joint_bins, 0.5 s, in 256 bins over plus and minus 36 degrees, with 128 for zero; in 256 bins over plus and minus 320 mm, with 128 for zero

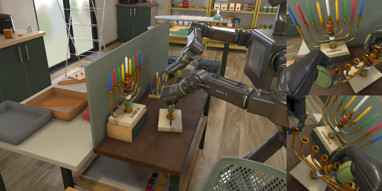R joints 97 16 -95 102 -121 78 -99, 495 35 1031, -1 0 -100, 99 16 -1, 16, tips 12 32 124, 24 62 124, 6 63 125, -10 43 56, -22 42 51. L joints 77 66 -77 108 88 -46 41, 505 198 1031, -9 -50 -86, -99 17 0, 6, tips 15 -31 124, 16 -60 126, 7 -45 63, -10 -43 56, -22 -42 51. Torso joints 454. Base. Camera 571 1165 1542, 6 -89 -45, -100 -6 0

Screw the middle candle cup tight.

130 108 127 115 131 168 184 5 128 128 128 128 128 128 128 128 128 128 128 128 128 128 128 128 128 128 129 128 128 129 0 128 128 128 128 128 128 128 128 128 128 128 128 128 128 128 128 128 128 128
